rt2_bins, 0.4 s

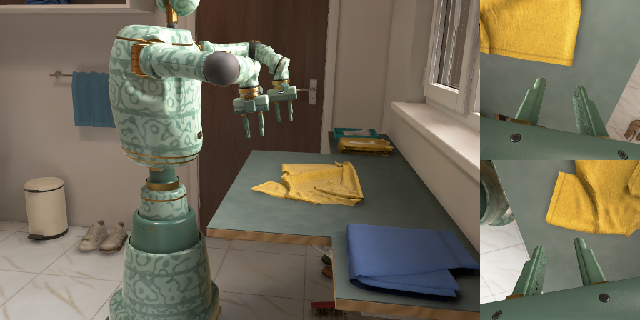R 367 -123 998, 14 1 -99, 99 1 14, 36. L 445 197 999, 14 -1 -99, -99 0 -14, 36. Base. Camera 553 -1559 1289, -16 95 -26, 99 16 1

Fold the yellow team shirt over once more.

0 129 128 128 128 128 128 172 129 128 128 128 128 128 173 127 128 128
